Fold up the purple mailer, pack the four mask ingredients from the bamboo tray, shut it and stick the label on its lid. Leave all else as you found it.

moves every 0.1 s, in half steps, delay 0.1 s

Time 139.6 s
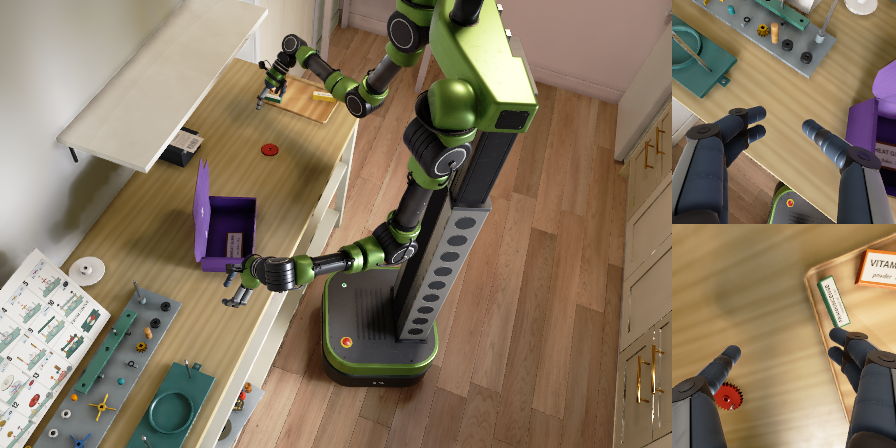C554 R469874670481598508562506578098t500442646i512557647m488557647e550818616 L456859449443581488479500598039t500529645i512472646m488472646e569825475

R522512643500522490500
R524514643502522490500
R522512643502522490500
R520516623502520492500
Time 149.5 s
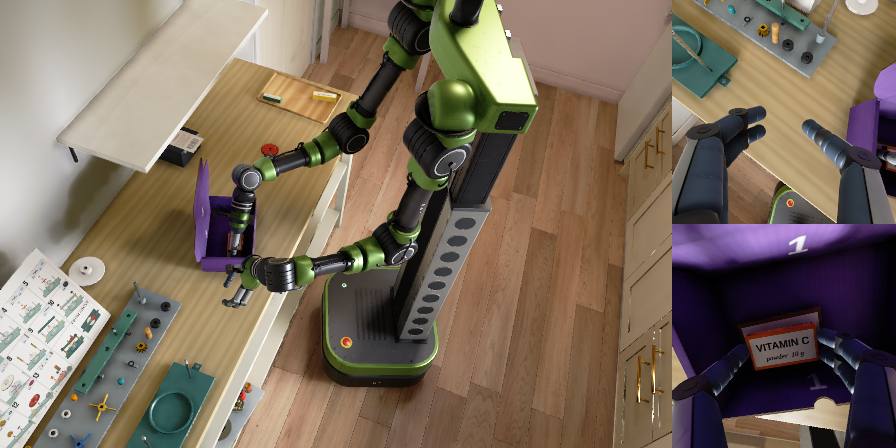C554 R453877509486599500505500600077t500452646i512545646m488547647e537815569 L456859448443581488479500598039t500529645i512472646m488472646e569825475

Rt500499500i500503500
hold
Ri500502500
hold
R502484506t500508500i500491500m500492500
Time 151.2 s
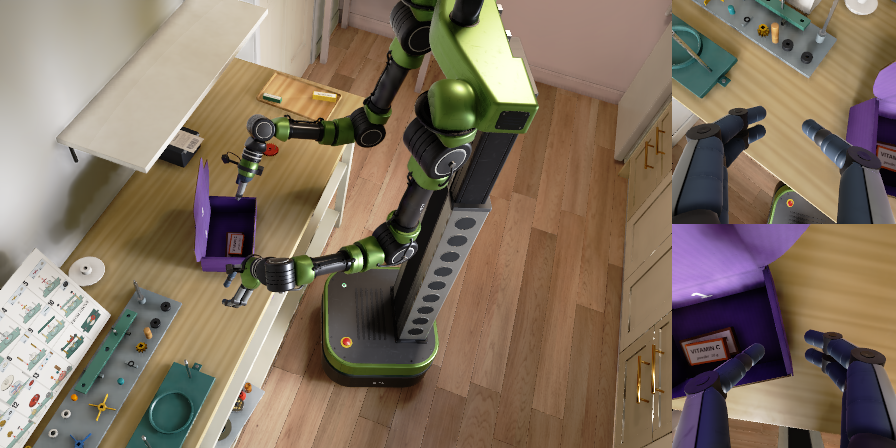C554 R453865550473596503510500599044t500470645i512530646m488531647e554823585 L456859448442581488479500598039t500529645i512472646m488472646e569825475

R540494641504506514500
R552498636504506514500
R562500632502506514500
R568504630504506512500
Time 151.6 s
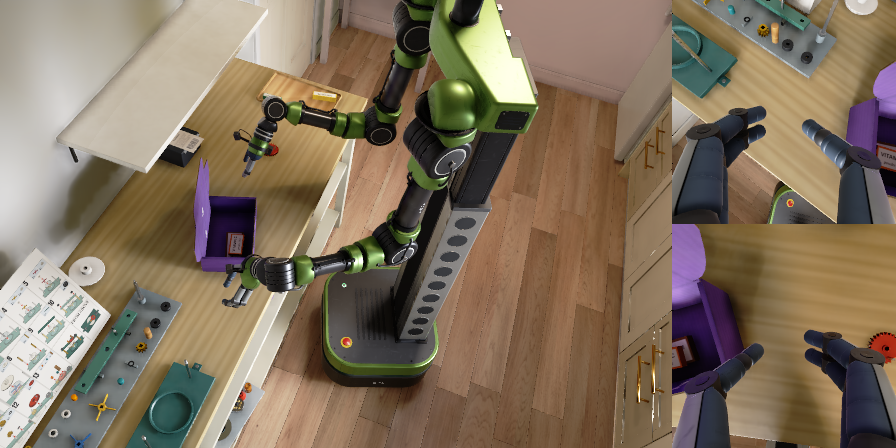C554 R458864573466594505514500599044t500469645i512530646m488530647e565825589 L456859448443581488479500598039t500529645i512472646m488472646e569825475

R570506628504506506500
R572510628504506502500
R570514628504508498500
R570516628502508498500
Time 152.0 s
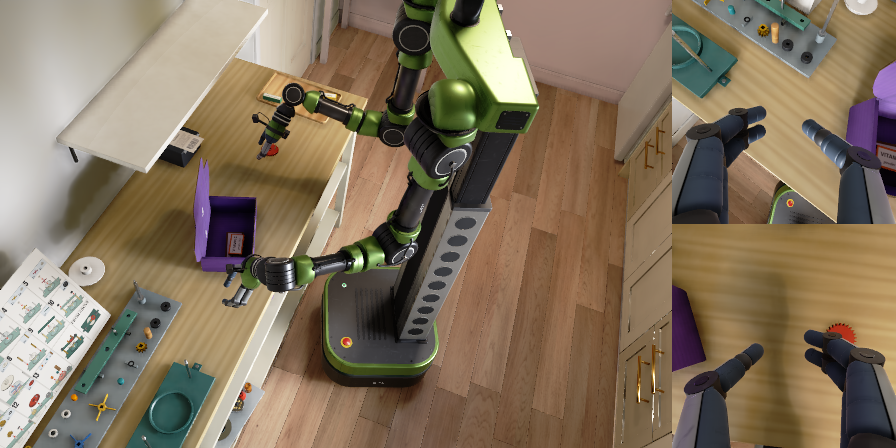C554 R470865597461592507517499599044t500469645i512530646m488530647e579825588 L456859448442581488479500598039t500529645i512472646m488472646e569825475

R568518628504508496500
R570518628504508496500
R570518626504508496500
R570518626502508496500
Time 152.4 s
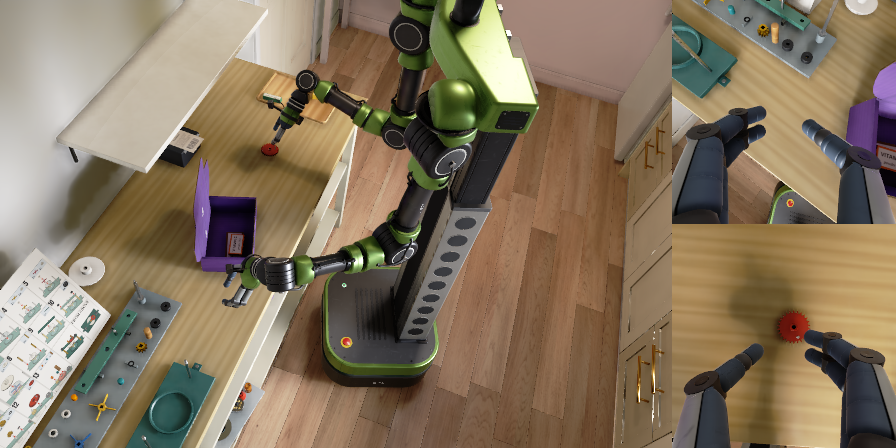C554 R480867615462592510521498598044t500469645i512530646m488530647e580825586 L456859448443581488479500598039t500529645i512472646m488472646e569825475

R570518628502508496500
R568518630504508494500
R568516630504508492500
R568516630504508490500
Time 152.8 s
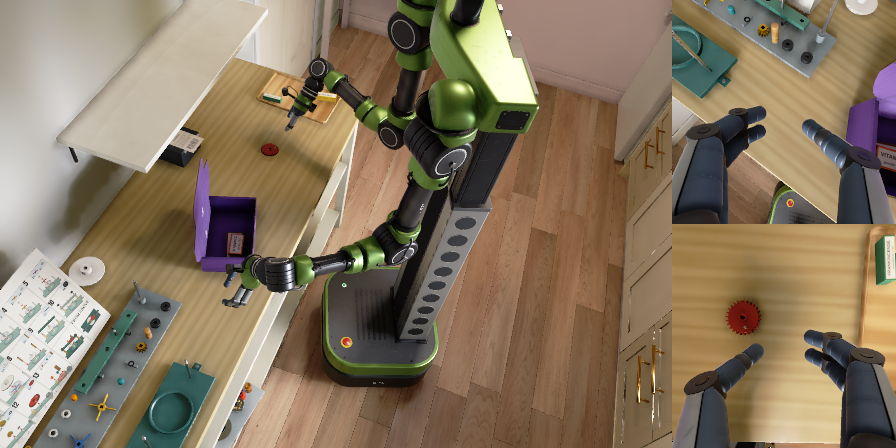C554 R491870635464593512525497597044t500469645i512530646m488530647e577825586 L456859448443581488479500598039t500529645i512472646m488472646e569825475

R570514630504508488500
R570514630504506488500
R570514628504506488500
R568514628504506488500
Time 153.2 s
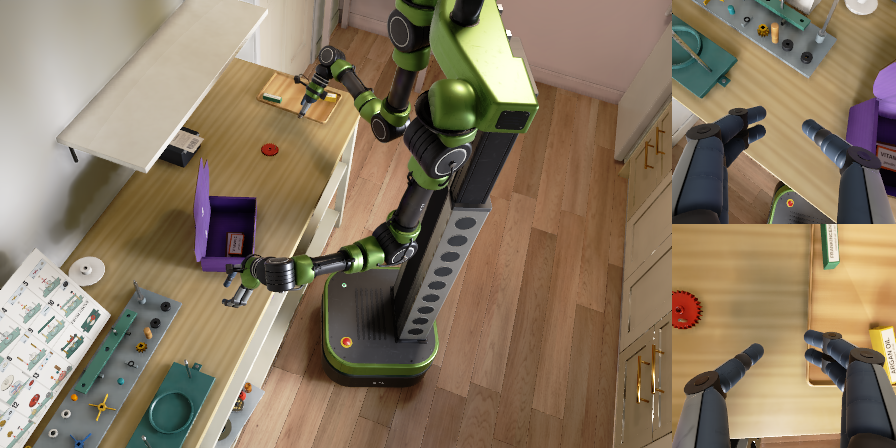C554 R502873656469594515528494596044t500469645i512530646m488530647e572825593 L456859449443581488479500598039t500529645i512472646m488472646e569825475

R570514628504508488500
R570514628504508488500
R570512628504508488500
R561516610504506488500
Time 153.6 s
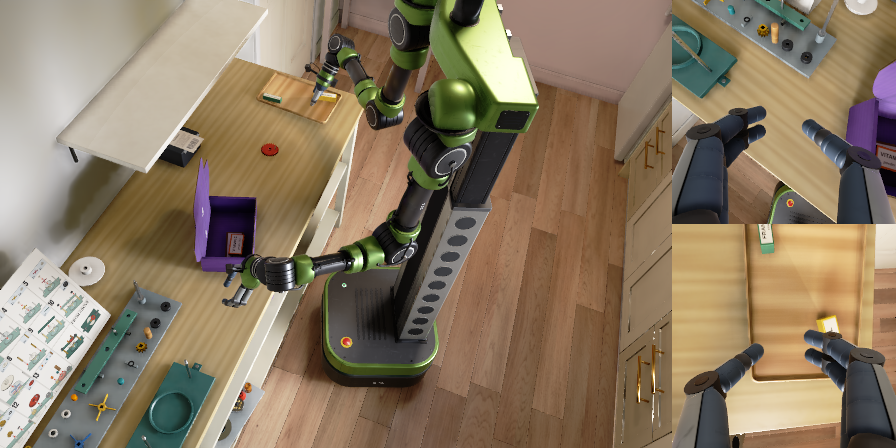C554 R515876680476596518532490594044t500469645i512530646m488530647e566823609 L456859449443581488479500598039t500529645i512472646m488472646e569825475

R544524579
R525526545
R511518518502502498500
R506506504
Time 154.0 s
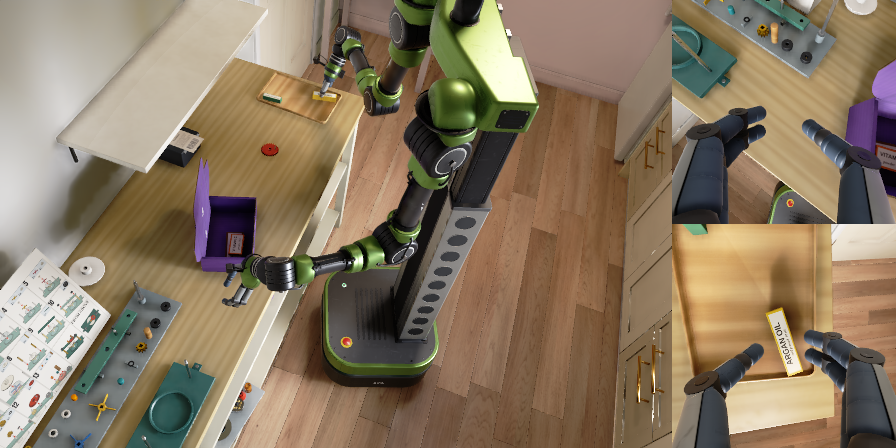C554 R521879692481596520533488594044t500469645i512530646m488530647e565821616 L456859449443581488479500598039t500529645i512472646m488472646e569825475

hold
hold
hold
hold
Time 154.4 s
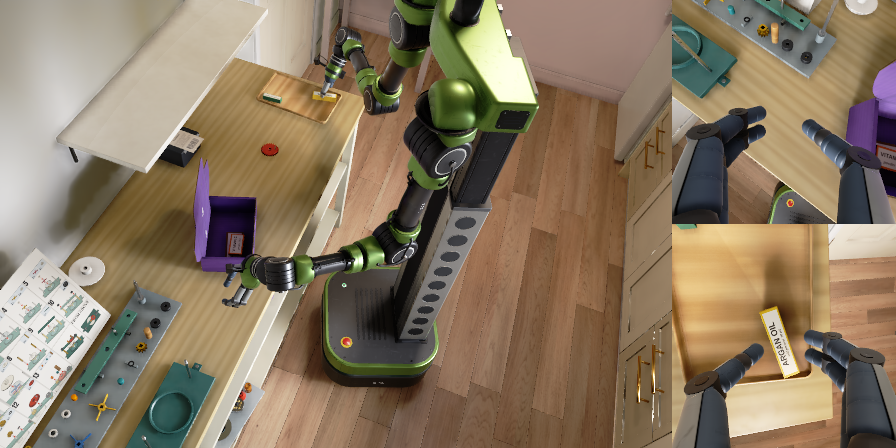C554 R522880693481596520534487593044t500469645i512530646m488530647e565821616 L456859449443581488479500598039t500529645i512472646m488472646e569825475

hold
hold
R500498496
hold
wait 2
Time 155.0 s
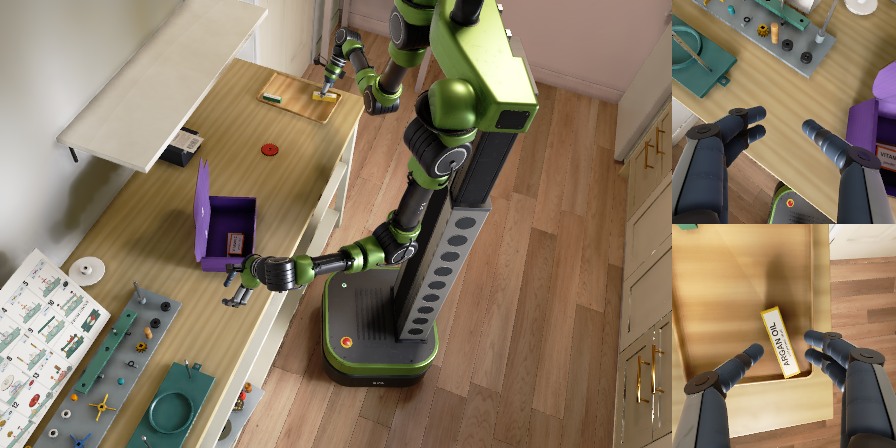C554 R522880693481596520534487593044t500469645i512530646m488530647e565821616 L456859449443581488479500598039t500529645i512472646m488472646e569825475

hold
R504516498t500505500i500496500m500495500
R504534498
R506548498i500496500m500495500
R504548498t500505500i500496500m500495500
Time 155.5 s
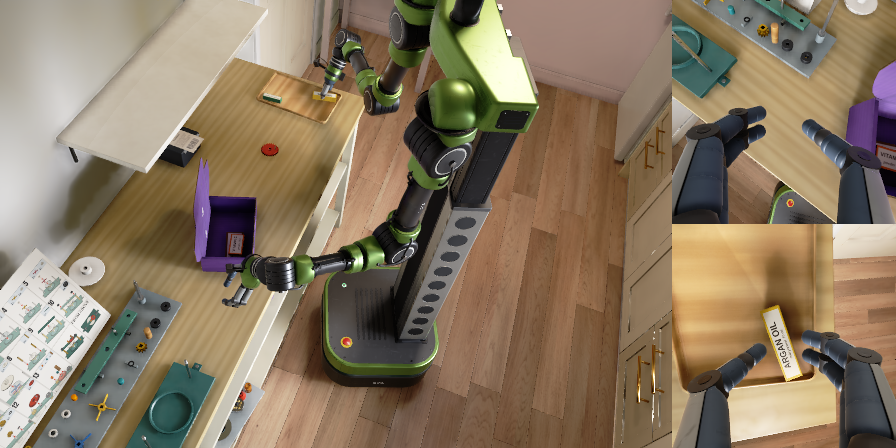C554 R522884693481596520534487593037t500473645i512527646m488527647e565821616 L456859449443581488479500598039t500529645i512472646m488472646e569825475

R502534498t500505500i500496500m500495500
Ri500496500m500495500
Rt500504500i500496500m500495500
Rt500504500i500496500m500495500
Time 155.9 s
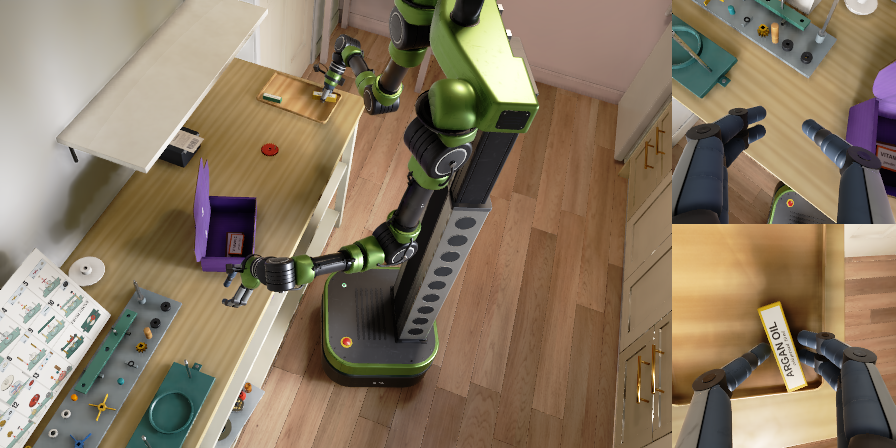C554 R522888692481596520534487593028t500477645i512523646m488522647e565821617 L456859448443581488479500598039t500529645i512472646m488472646e569825475

Ri500496500m500495500
Rt500499501i500496501m500499500
Ri500496501
Ri500496500m500501499
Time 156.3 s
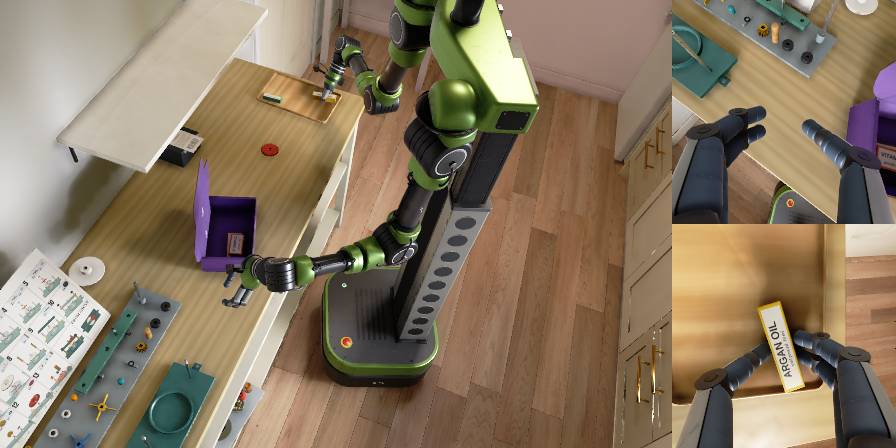C554 R522888692481596520534487593023t500478645i512518647m488519647e565821617 L456859448443581488479500598039t500529645i512472646m488472646e569825475

Rt500499500i500494500
Ri500494500
Rt500501500i500499500
Rt500505499i500498498m500497499
Rt500509497i500495497m500494498
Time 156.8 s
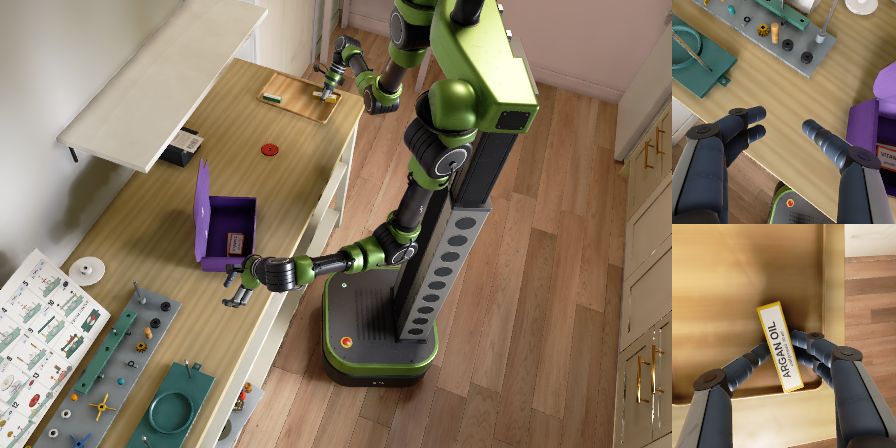C554 R522888693481596520534487593022t500478645i512514647m488520646e565821617 L456859448443581488479500598039t500529645i512472646m488472646e569825475

Rt500511497i500492497m500492498
hold
Ri500492497
hold
hold
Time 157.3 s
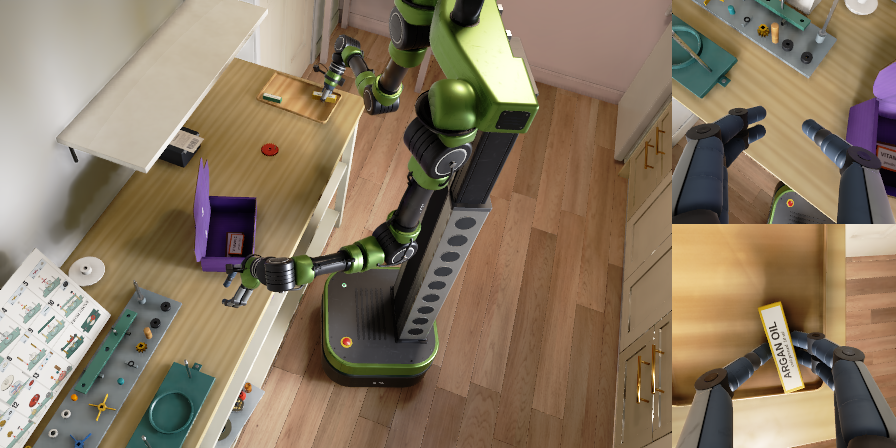C554 R522889692481596520534487593019t500480644i512514646m488518646e565821617 L456859448443581488479500598039t500529645i512472646m488472646e569825475

R504498500
R502488500
R502460498
R498434494t500507498i500494498m500495499
R491430480t500505499i500495498m500496499
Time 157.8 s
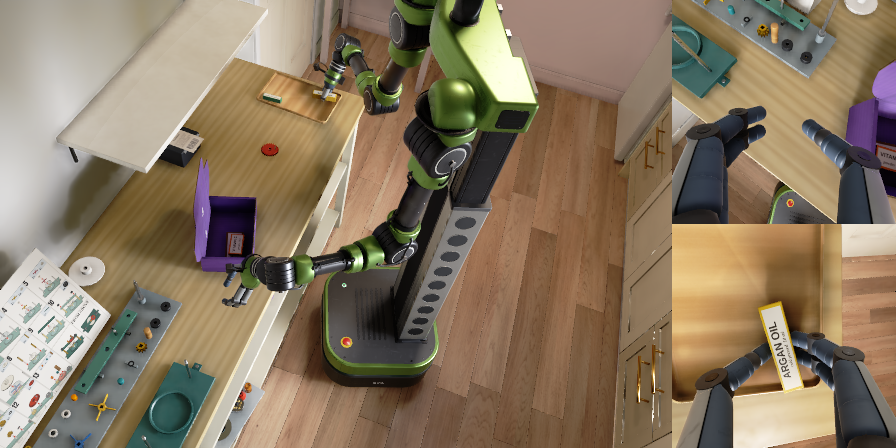C554 R522886693481596520534487593019t500480645i512514646m488518646e565821616 L456859449443581488479500598039t500529645i512472646m488472646e569825475

R481444459500498504500
R466464427500498506500t500506498
R451474401500498510500t500508498i500494498m500495499
R441480382500496512500t500509497i500493498m500494498
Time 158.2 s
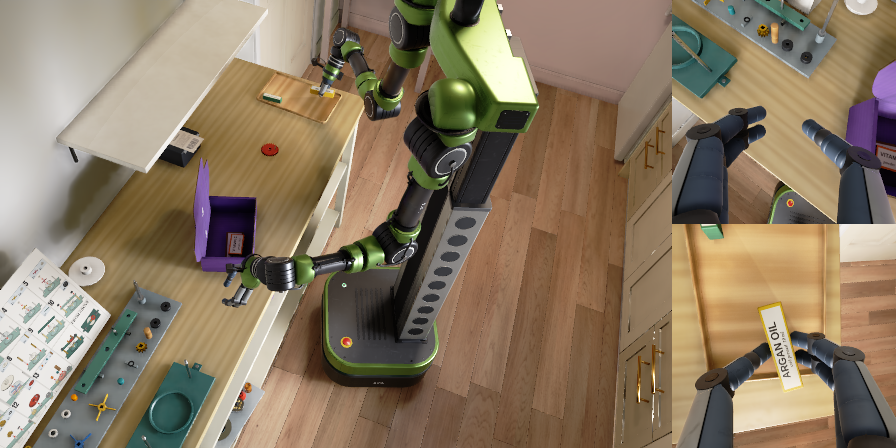C554 R517877683479596520533487593019t500480645i512514646m488518646e566823608 L456859449443581488479500598039t500529645i512472646m488472646e569825475

R438484374500496514500m500493498
R438484374500496514500t500509497i500492497
R436484372500496514500
R436484374500496514500m500493498
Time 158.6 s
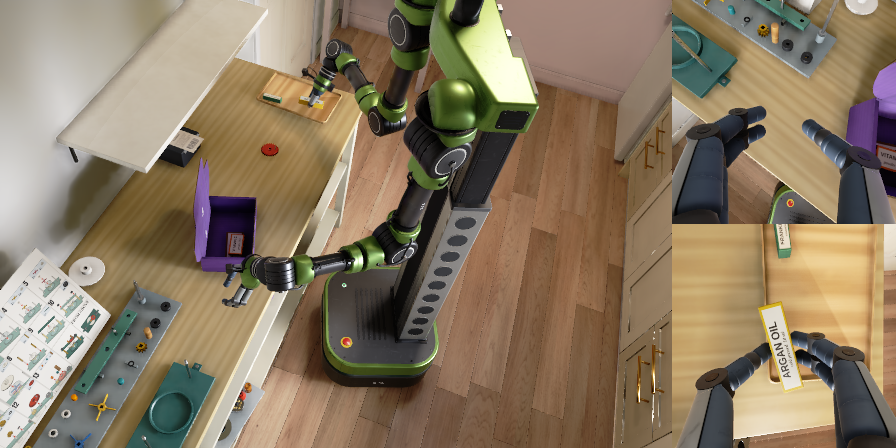C554 R506874663472594520532490594019t500480645i512514646m488518646e571825594 L456859449443581488479500598039t500529645i512472646m488472646e569825475

R436484374500496512500
R436484374500498512500
R436484374500498512500
R438484374500498510500
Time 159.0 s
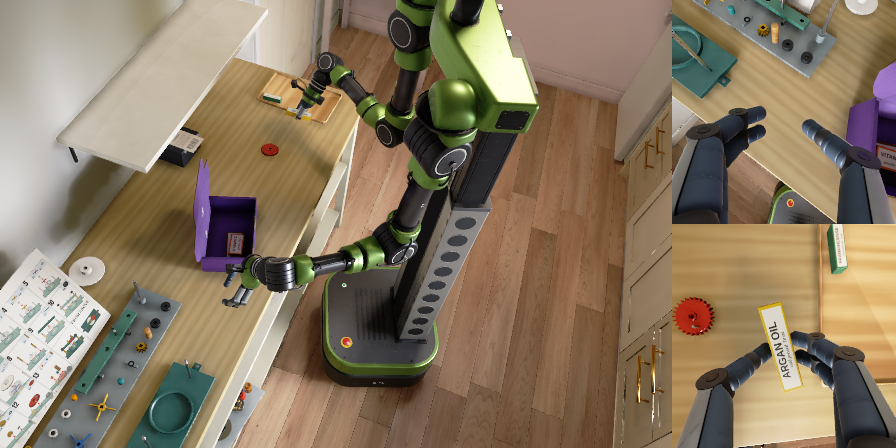C554 R497872645467592520532491594019t500480645i512514646m488518646e576825587 L456859449443581488479500598039t500529645i512472646m488472646e569825475

R438482374498496508500
R436482374498496508500
R436482374500496508500
R436482374500496506500
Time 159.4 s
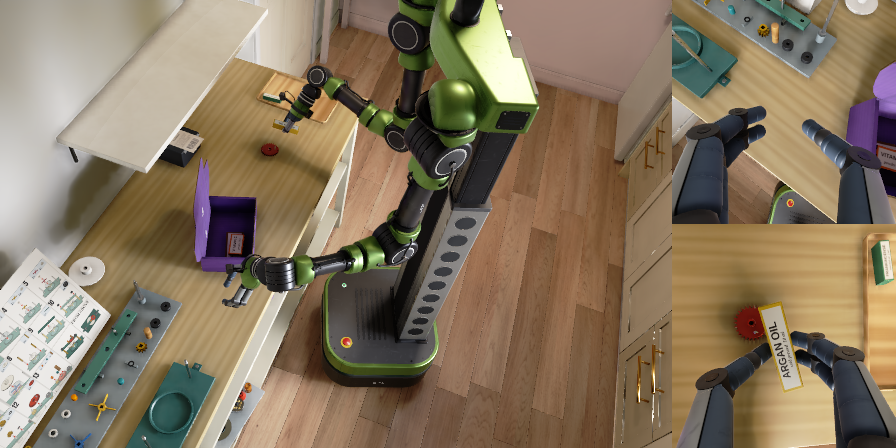C554 R484869622462591519530492595019t500480645i512514646m488518646e584824583 L456859448443581488479500598039t500529645i512472646m488472646e569825475

R436482374500496506500
R434480376500496506500
R434480376500496506500
R434482374
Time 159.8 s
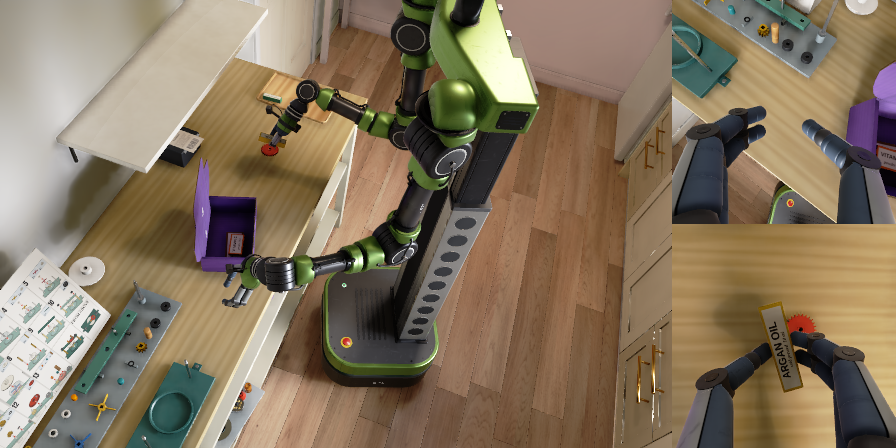C554 R474866602460589519529492595019t500480645i512514646m488518646e584825587 L456859448443581488479500598039t500529645i512472646m488472646e569825475

R434486374498496502500
R432490374498496496500
R432494374500496492500
R434496372500496488500
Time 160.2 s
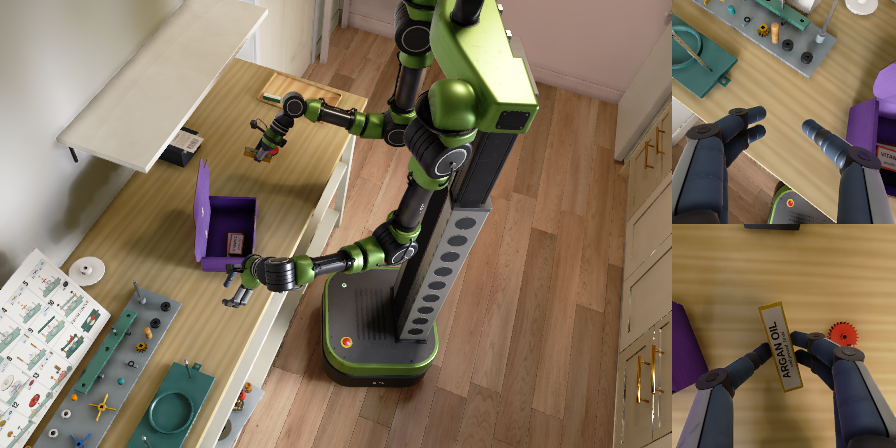C554 R464864584460590518527492596019t500480645i512514646m488518646e578825589 L456859448443581488479500598039t500529645i512472646m488472646e569825475

R440498370500496486500
R448500366498496484500
R456504365498496484500
R464508363500496484500
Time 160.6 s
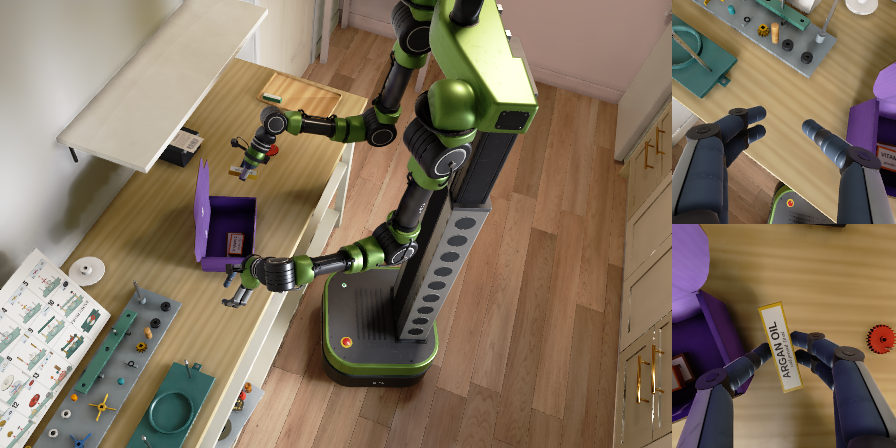C554 R453865560468593518524489596019t500480645i512514646m488518646e559824586 L456859448443581488479500598039t500529645i512472646m488472646e569825475

R472510363500496484500
R476516375500496484500
R479522391498498486500
R482538417498498490500
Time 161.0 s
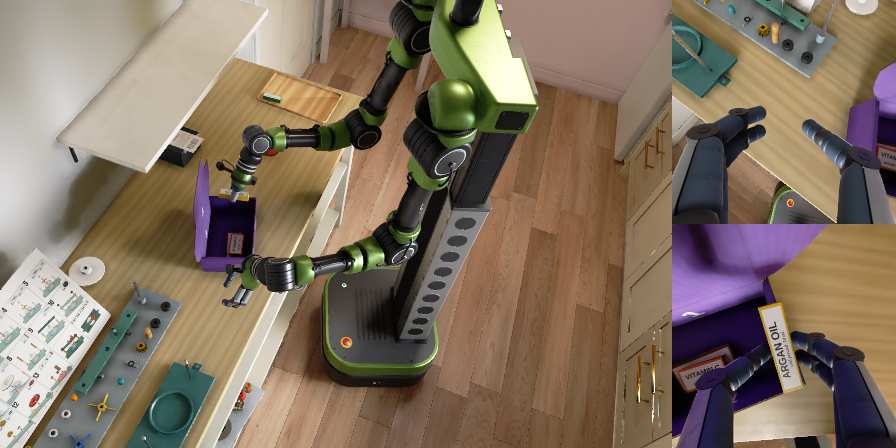C554 R449868539477595519521486597019t500480645i512514646m488518646e546820578 L456859448443581488479500598039t500529645i512472646m488472646e569825475

R486556440
R485584462
R485602478
R490596490
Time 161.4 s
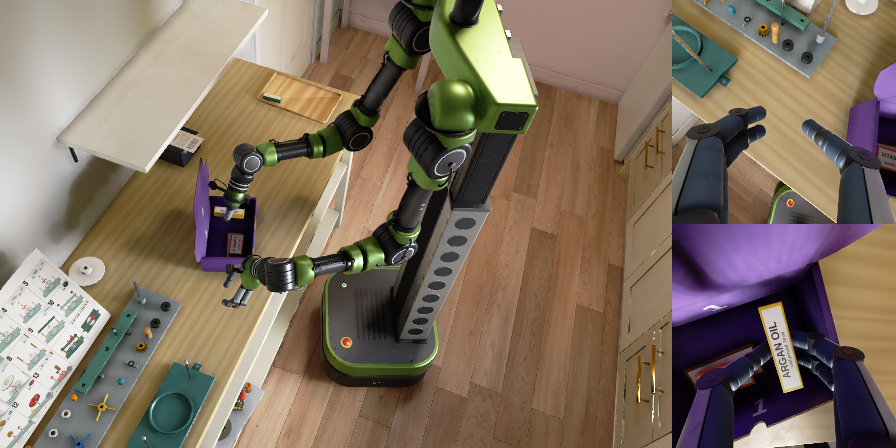C554 R446877531479596518521486597019t500480645i512514646m488518646e541818574 L456859448443581488479500598039t500529645i512472646m488472646e569825475

R494572498
R500540500
Rm500492497
Rt500506498i500495498m500495498
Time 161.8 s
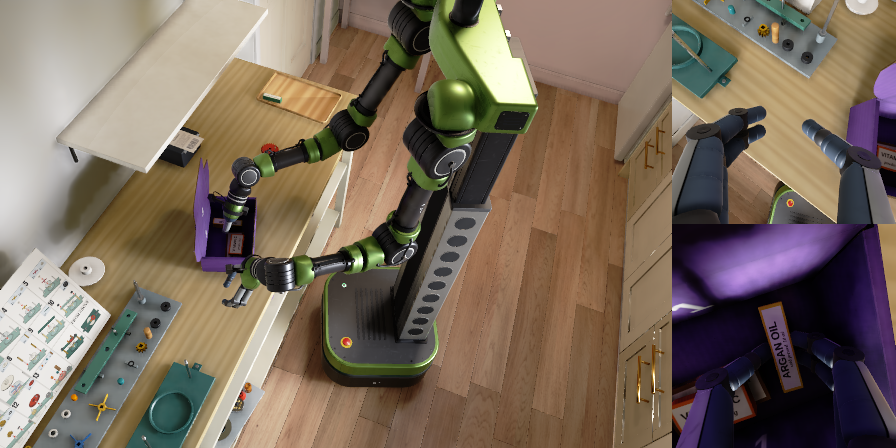C554 R445889530479596518521487597019t500480645i512514646m488518646e538816573 L456859448443581488479500598039t500529645i512472646m488472646e569825475

Rt500506498i500494498m500494498
Rt500508498i500493498m500493498
Rt500509497i500492497m500492497
R502500504t500504499i500496499m500496499
R502498504t500499500i500499500m500500501
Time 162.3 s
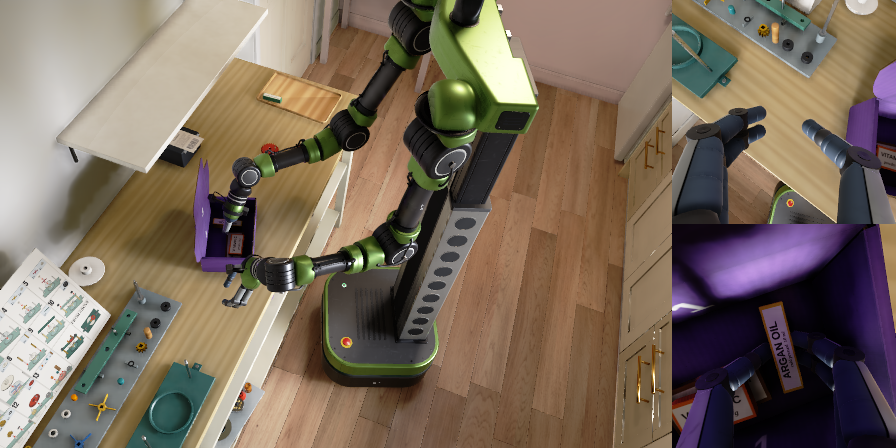C554 R445889530479596517521487597019t500480645i512515646m488518646e538816573 L456859448443581488479500598039t500529645i512472646m488472646e569825475

R506472506t500498500i500502500m500502500
R512432508t500497500i500503500m500503500
R516400514t500497500i500504500m500504500
R517392523t500495500i500509500m500506500
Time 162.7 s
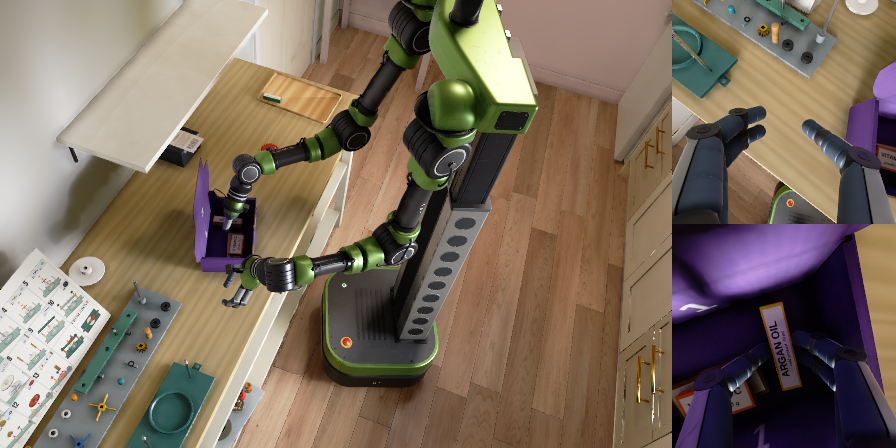C554 R446881531478596517521487597025t500477645i512518647m488521646e540818574 L456859448443581488479500598039t500529645i512472646m488472646e569825475

R521410539
R518430555500500504500i500507500
R522452577498500508500t500499501
R523466601498498510500
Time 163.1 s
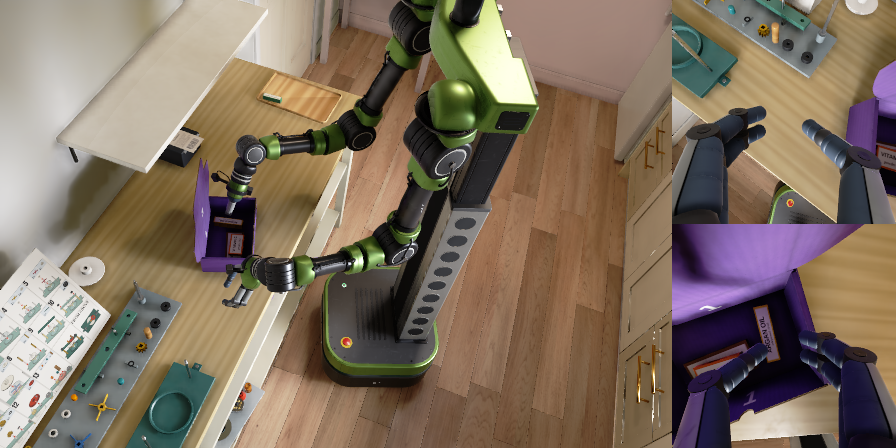C554 R448869537477596517521487597035t500473645i512525647m488525646e543819577 L456859448443581488479500598039t500529645i512472646m488472646e569825475

R526478621496498512500
R528482633496498514500
R528486637496500514500
R528490639498500514500
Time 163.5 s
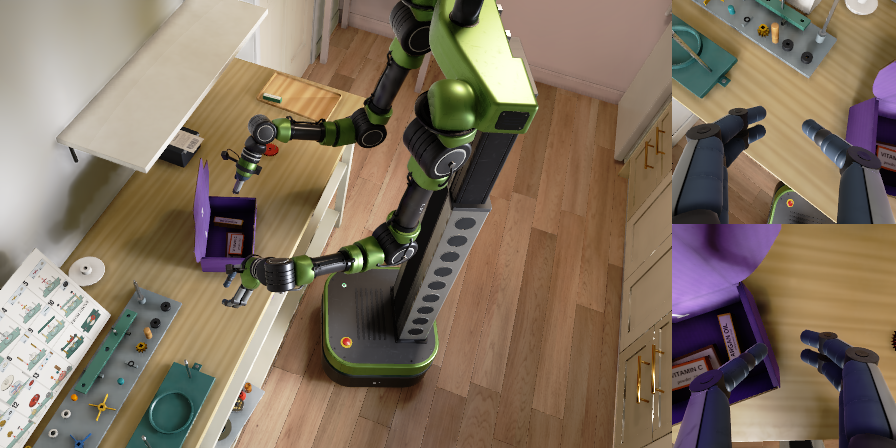C554 R452865558470594514520492598036t500473646i512526647m488526646e557824586 L456859448442581488479500598039t500529645i512472646m488472646e569825475

R526494639498500514500
R526498639498498514500
R526500639498498512500
R526504639496498510500
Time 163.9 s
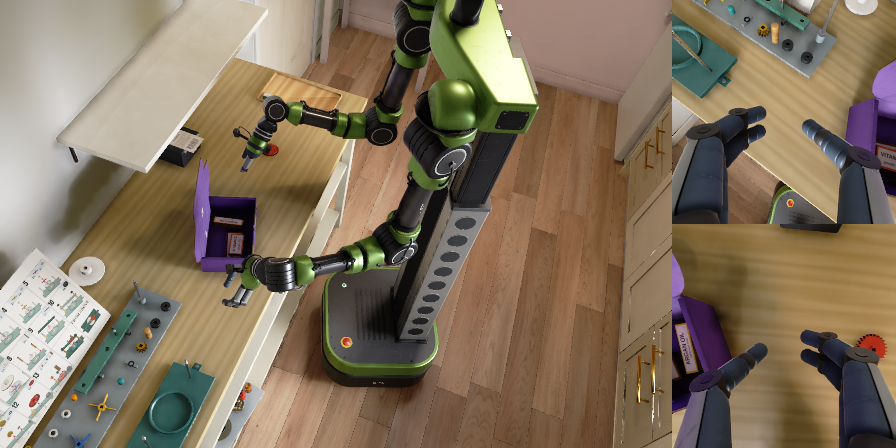C554 R456864581462592512520496598036t500473646i512526647m488526646e566825590 L456859448443581488479500598039t500529645i512472646m488472646e569825475

R526508639
R524512639496500502500
R524516637498500496500
R524518637498500494500
